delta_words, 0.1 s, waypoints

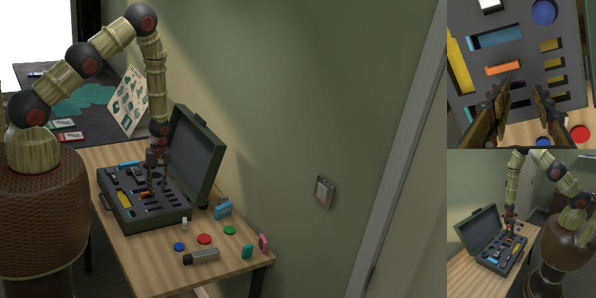R -162 1072 1573, 0 100 0, 96 0 28, 36. Base. Camera 1209, 5 48 87, 99 -10 0

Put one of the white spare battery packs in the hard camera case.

R right 31 up 1 near 19 cw 2 B500500500
